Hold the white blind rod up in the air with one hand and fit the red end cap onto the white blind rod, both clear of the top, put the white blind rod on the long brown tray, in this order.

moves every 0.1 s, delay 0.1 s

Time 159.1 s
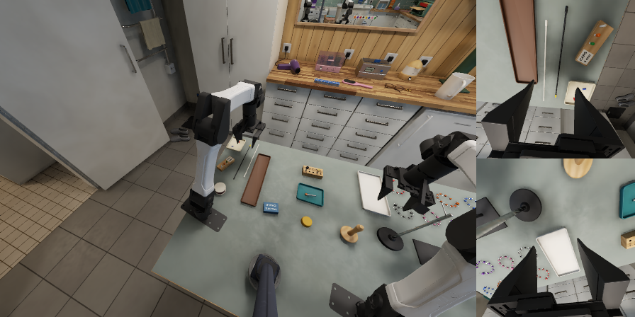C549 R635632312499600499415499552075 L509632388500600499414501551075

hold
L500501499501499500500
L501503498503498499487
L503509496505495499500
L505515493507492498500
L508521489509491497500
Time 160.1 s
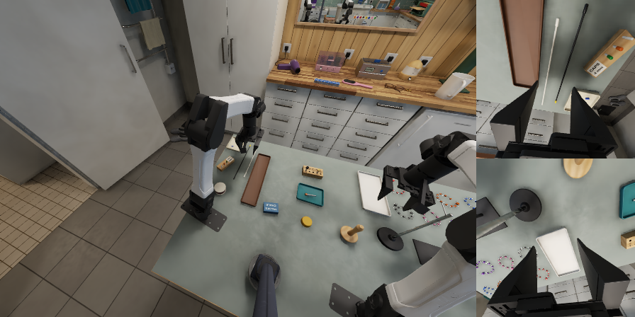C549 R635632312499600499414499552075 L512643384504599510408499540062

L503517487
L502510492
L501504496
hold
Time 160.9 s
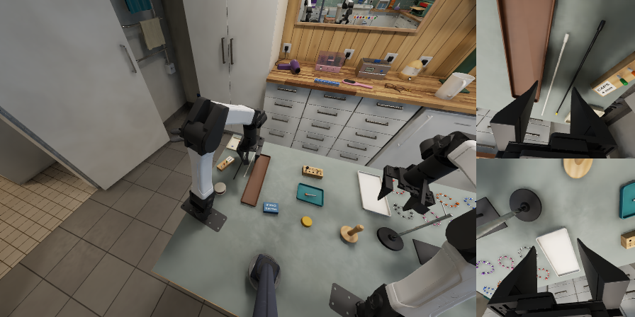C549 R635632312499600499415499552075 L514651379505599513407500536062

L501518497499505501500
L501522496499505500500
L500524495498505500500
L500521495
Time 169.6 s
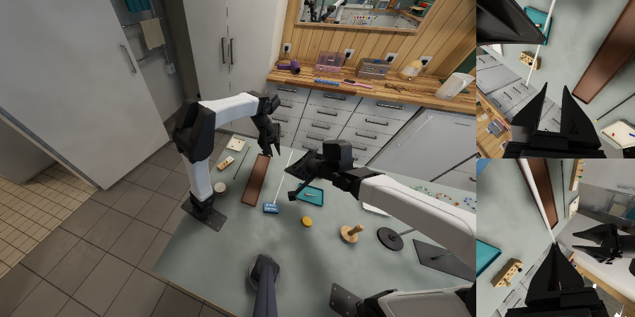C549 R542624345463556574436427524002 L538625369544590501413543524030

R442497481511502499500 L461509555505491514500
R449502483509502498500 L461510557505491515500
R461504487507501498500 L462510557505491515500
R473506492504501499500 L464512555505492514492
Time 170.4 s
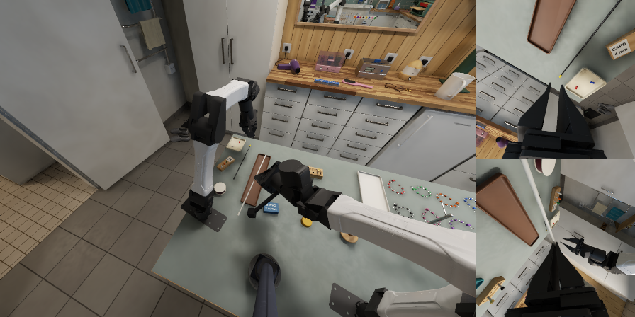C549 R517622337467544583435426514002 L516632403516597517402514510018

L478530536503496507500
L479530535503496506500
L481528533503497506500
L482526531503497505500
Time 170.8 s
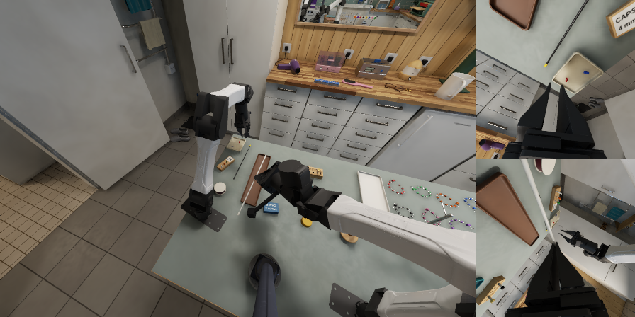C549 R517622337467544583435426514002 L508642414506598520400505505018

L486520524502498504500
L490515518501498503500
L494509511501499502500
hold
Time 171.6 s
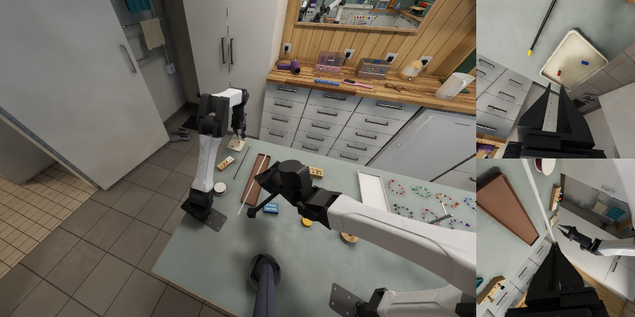C549 R517622337467544583435426514002 L503650422500597523400500502018

L494520499499498501500
L493524498498497501500
L494520498
L496515499
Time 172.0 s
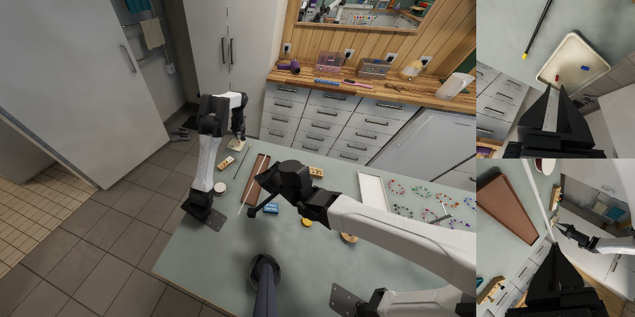C549 R517622337467544583435426514002 L502655422500598522400500500018

hold
hold
L497508498
hold
hold
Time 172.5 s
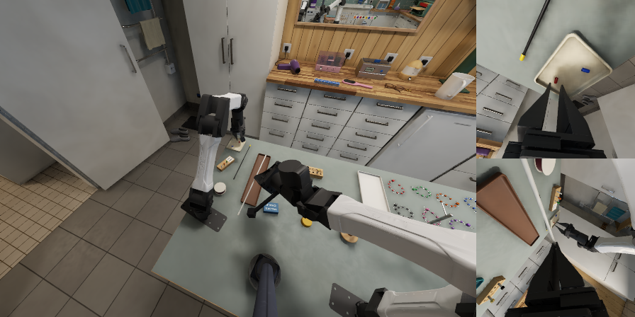C549 R517622337467544583435426514002 L502656422500598522400500500018

L498510499498498501500
L498513499498497501500
L497515498497497501500
L497514498
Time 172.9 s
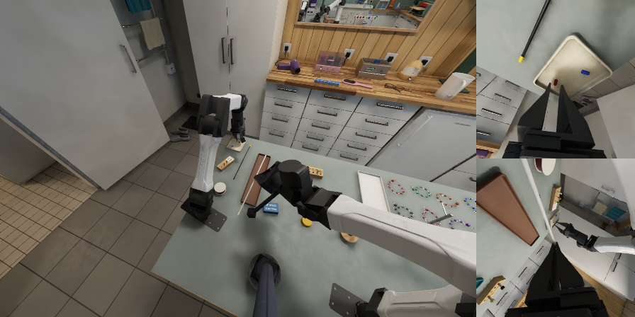C549 R517622337467544583435426514002 L502657422499598521400499499018

L497511498498498501500
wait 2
L498509500
L498510502500498500500
L498511502
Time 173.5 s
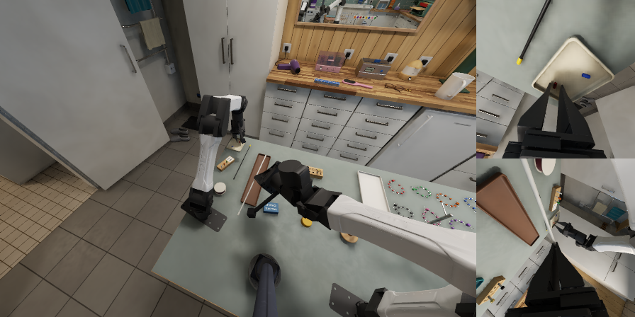C549 R517622337467544583435426514002 L502658422499598520400499498018

L498512502
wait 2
L498500501
L498491501501499500500
L498490501500499500500
L498491502500499500500
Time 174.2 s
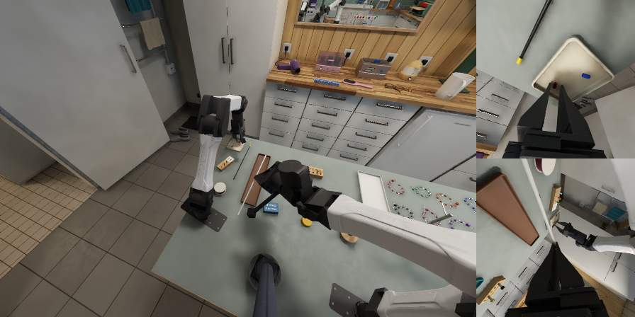C549 R517622337467544583435426514002 L502658422499598520400499498018

L500493506
L501498508
L500504504500499500500
L499509501
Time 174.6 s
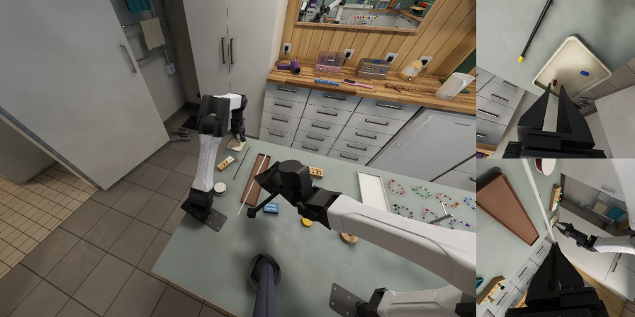C549 R517622337467544583435426514002 L501656422499598520400499497018

hold
hold
hold
L498508498
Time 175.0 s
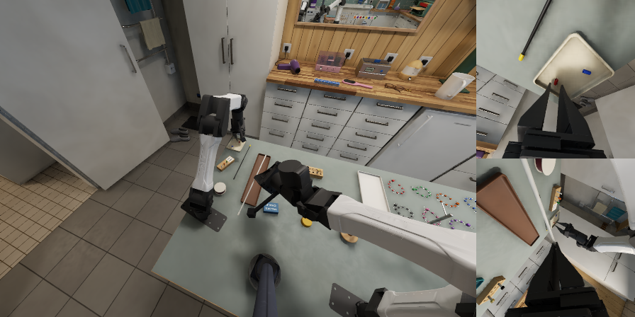C549 R517622337467544583435426514002 L502657423499598521400500497018

hold
L498509498498498501500
L499509498498497501500
L499511498
L498511498498498501500
hold
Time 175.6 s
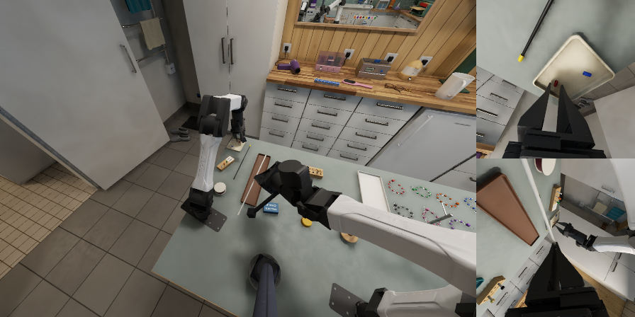C549 R517622337467544583435426514002 L502658422499598520400500496018

hold
L499505499499500500482
L499502500500500500500
hold
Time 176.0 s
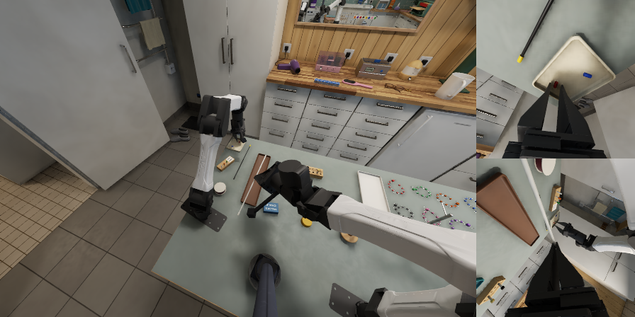C549 R517622337467544583435426514002 L502658422499598520400500495011

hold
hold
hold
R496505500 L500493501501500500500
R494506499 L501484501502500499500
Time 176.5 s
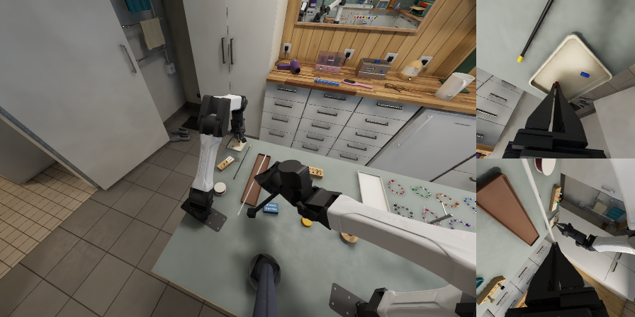C549 R517622337467544583435426514002 L502658422499598520400500496005

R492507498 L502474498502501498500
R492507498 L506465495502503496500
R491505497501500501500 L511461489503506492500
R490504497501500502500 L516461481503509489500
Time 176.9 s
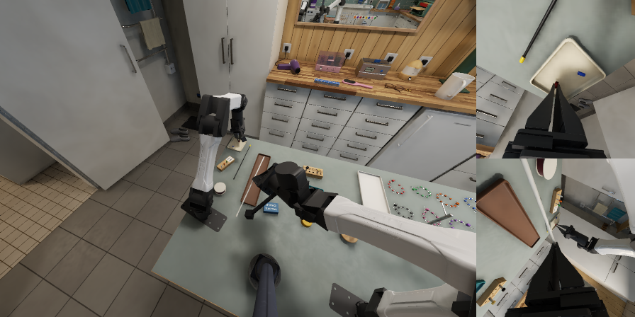C549 R515623336467545583434426514002 L502654420500598519400500497005

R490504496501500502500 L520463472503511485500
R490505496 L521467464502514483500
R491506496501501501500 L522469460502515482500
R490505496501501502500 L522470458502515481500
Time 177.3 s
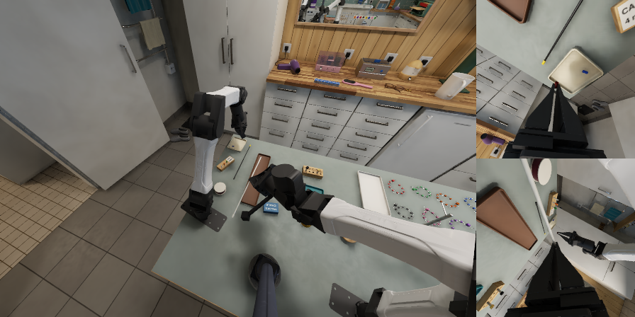C549 R512623335465543584436424512002 L508642413517596521402516508005

R490504497 L523470458502515481500
R491503497501500502500 L523470458502515481500
R492503498 L522469460502515481500
R494503499 L521469460502515481500
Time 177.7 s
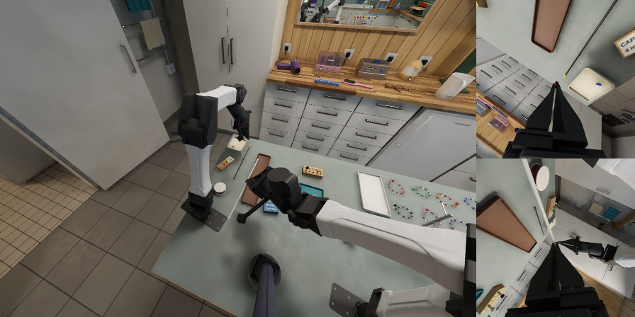C549 R509623334465541584437423511002 L516633399541589518410536524005

L520468460502515481500
L520467459502515482500
L520468458502515482500
L519470456502514482500
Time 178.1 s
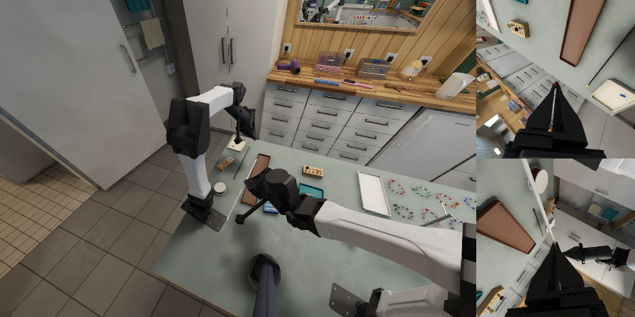C549 R508623333464541584438423511002 L522622387562578511425554539005

L515475455502513483500
L511479457502512485500
L507485462501510488500
L504489467500507491500
